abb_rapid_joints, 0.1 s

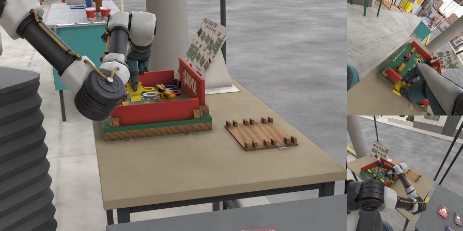R joints 2 48 130 67 -82 -17, 386 -259 193, 0 0 -100, 63 78 0, 5, tips 15 38 124, 23 57 126, 7 57 125, -10 42 56, -22 41 51. Torso joints 424. Base. Camera -816 -1239 600, 78 54 -31, 56 -83 -4
MoveAbsJ [2.2,47.6,130.4,67.2,-82.4,-16.6], vmax, fine, tool0;
g_MoveTo 4.6;
Set_thumb [15.5,37.8,124.3];
Set_index [23.4,57.3,125.6];
Set_middle [7.2,57.5,125.1];
Set_ring [-10.4,42.3,56.1];
Set_little [-21.9,41.3,50.8];
Set_torso [424.2];
Set_base [0.0,0.0,0.0];

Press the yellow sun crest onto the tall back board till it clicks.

MoveAbsJ [2.0,47.8,130.5,67.3,-82.2,-16.5], vmax, fine, tool0;
g_MoveTo 0.0;
Set_thumb [17.2,57.2,116.0];
Set_index [21.5,46.6,121.7];
Set_middle [6.1,47.6,120.4];
Set_ring [-10.1,42.2,56.3];
Set_little [-21.2,40.5,51.5];
Set_base [38.7,11.1,0.0];
